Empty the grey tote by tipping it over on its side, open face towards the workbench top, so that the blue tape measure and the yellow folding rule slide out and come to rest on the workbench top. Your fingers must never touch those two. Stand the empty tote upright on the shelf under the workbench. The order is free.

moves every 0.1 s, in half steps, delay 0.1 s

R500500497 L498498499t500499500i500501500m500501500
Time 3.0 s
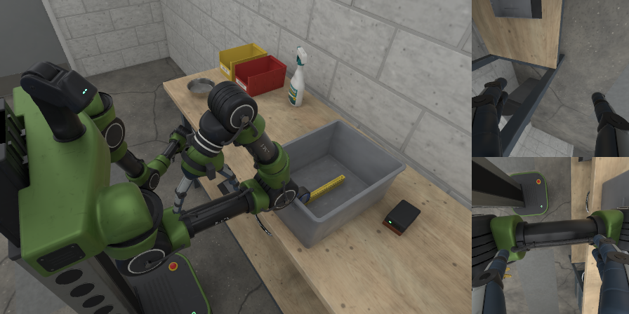C545 R482633357500600500587500550126t500425646i512574647m488574647e526656381 L421798558512588546415533458126t500575645i512426647m488426647e399737459

L496500489498498499500t500491500i500509500m500509500
L491502472498494496500t500488500i500512500m500512500
L483506445495486491500t500489500i500511500m500511500
L475508416493478487500t500489500i500511500m500511500
L467512394489472481500t500489500i500511500m500511500
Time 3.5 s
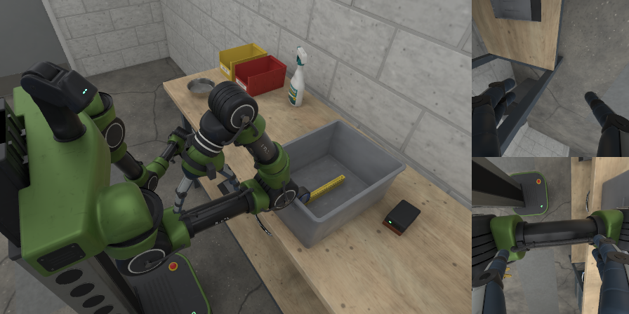C545 R483633357500600500587500550126t500425646i512574647m488574647e526657381 L420799553512588545419535454106t500562646i512439647m488439647e398738456

L465514384489470481500t500489500i500511500m500511500
L463514383489468478500t500489500i500511500m500511500
L463514383488468480500t500494500i500503500m500503500
L468512397489472481500t500492500i500507500m500507500
L474510420491478485500t500497500i500503500m500503500
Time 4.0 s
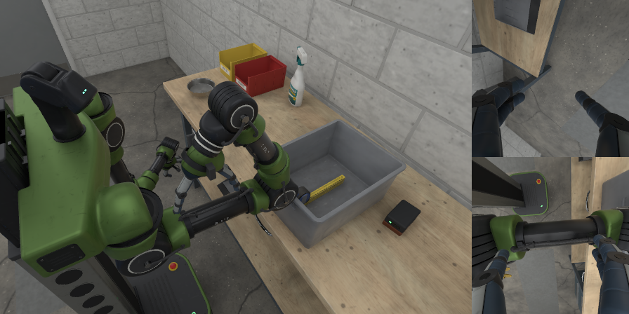C545 R483633357500600500587500550126t500425646i512574647m488574647e526657381 L413802529515590542437541434078t500548646i512452647m488452647e391742437

L485506449t500497500i500504500m500504500
Lt500490499i500507500m500507500
L498500490498498499500t500479496i500516498m500516498
Lt500495499i500505499m500505499
Lt500508501i500496500m500496500
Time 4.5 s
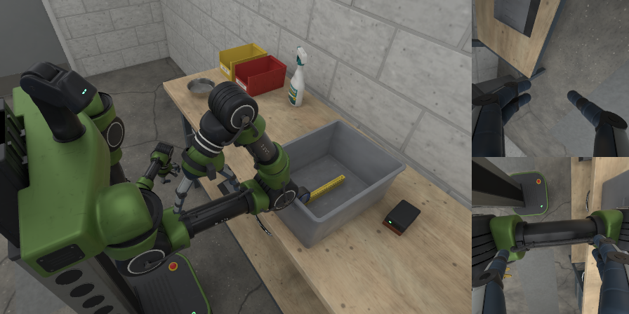C545 R483633357500600500587500550126t500425646i512574647m488574647e526657381 L410803520517590540444542429049t500531644i512465646m488465646e388742427

hold
hold
Lt500503500
R497496497 L498498499
R497492497e500494500 L498492499i500499500m500499500e500494500
R497484497e500486500 L498484499e500486500
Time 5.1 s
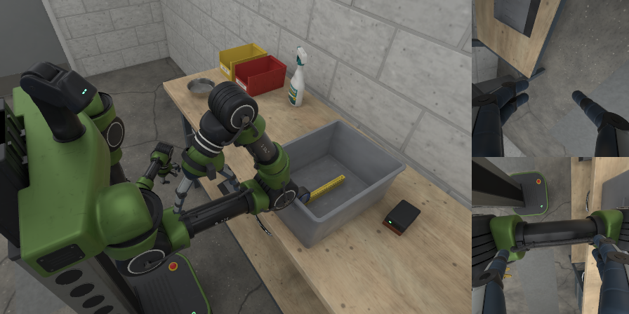C545 R483633357500600500587500550126t500425646i512574647m488574647e526657381 L410803520517590540445542428067t500543646i512459647m488459647e388742427

R498476499e500480500 L500474500e500476503
R498468499e500470500 L500468500e500466503
R498460499e500462500 L500460500e500458503
R498452499e500454500 L498452499e500452500
R498444499e500446500 L498442499e500450500
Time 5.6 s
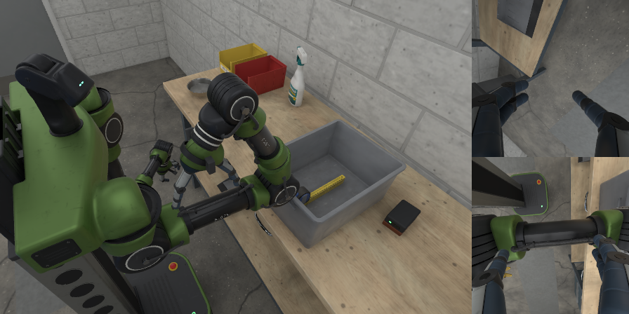C545 R483628357500600500587500550126t500425646i512574647m488574647e526651381 L410798520517590540444542428068t500543646i512458647m488458647e388737427

R497436497e500438500 L498436499e500448500
R497438497e500440500 L498438499e500448500
R497442497e500444500 L498440499e502448501
R498446499e500450500 L498446499e502448501
R498448499e500450500 L500446500e500448503
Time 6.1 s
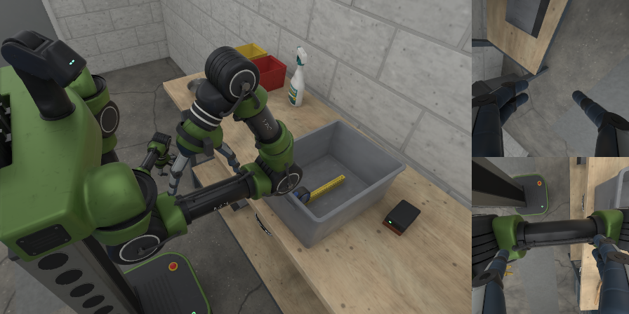C545 R482615357500600500587500550126t500425646i512574647m488574647e526639382 L410785520517590540444542428068t500543646i512458647m488458647e388726427

R498446499e500450500 L500448500e500448503
R498450499e500452500 L500450500e500448500
R498448499e500450500 L498448499e500448500
R497450497e500452500 L498448499e500448500
R498446496e501448498 L498446499e500448500
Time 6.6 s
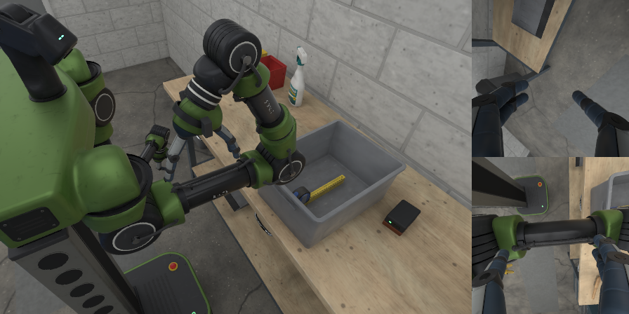C545 R483604357500600500587500550126t500425646i512574647m488574647e526628382 L410774520517590540444542428068t500543646i512458647m488458647e388715427

R498448496e501450498 L498446499e500448500
R498448499e500450500 L498448499e500448500
R498446499e500448500 L498446499e500448500
R498446499e500448500 L498446499e500448500
R497446497e500448500 L498446499e500448500
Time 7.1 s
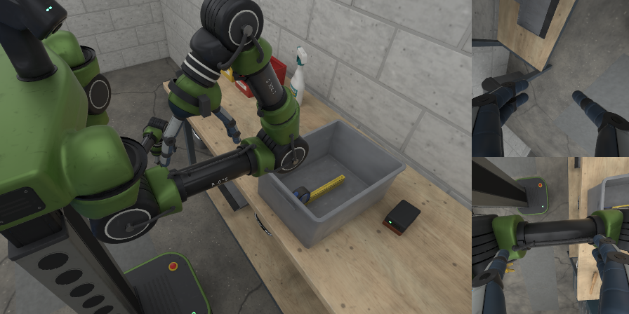C545 R483593357500600500587500550126t500425646i512574647m488574647e526617382 L410763520517590540444542428068t500543646i512458647m488458647e388704427

R497448497e500452500 L500448497e500448500
R497450497e500452500 L501448498e502448501
R498450499e500452500 L500448500e500448503
R498450499e500452500 L500448500e500448503
R498446499e500448500 L498446499e500448500
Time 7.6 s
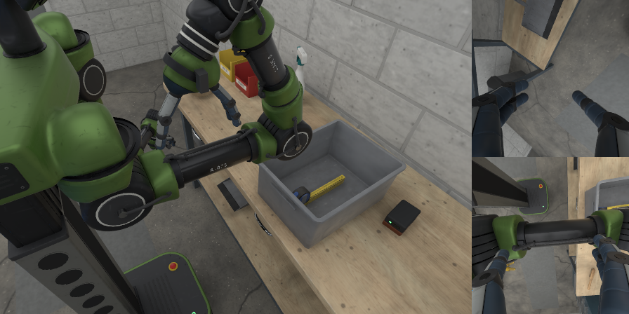C545 R483582357500600500587500550126t500425646i512574647m488574647e526605382 L410752520517590540445542428068t500543646i512458647m488458647e388693427

R497446497e500448500 L498446499e500448500
R498448496e501450498 L498448499e500448500
R498448496e501450498 L498446499e502448501
R500448497e500452500 L498448499e502448501
R498446499e500450500 L498446499e500448500
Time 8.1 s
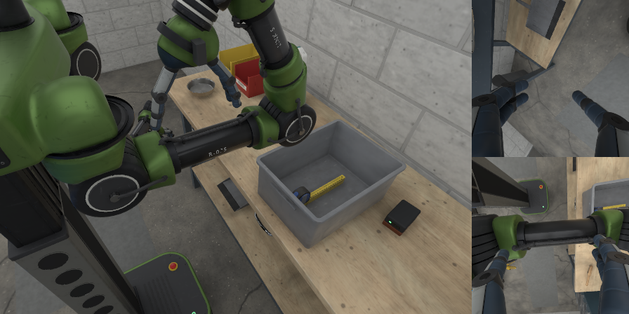C545 R483571357500600500587500550126t500425646i512574647m488574647e526594381 L410741520517590540444542428068t500543646i512458647m488458647e388682427

R498446499e500450500 L498446499e500448500
R497446497e500448500 L498446499e500448500
R497448497e500450500 L498448499e502448501
R497450497e500452500 L498450499e500448503
R497450497e500452500 L498448499e500448503
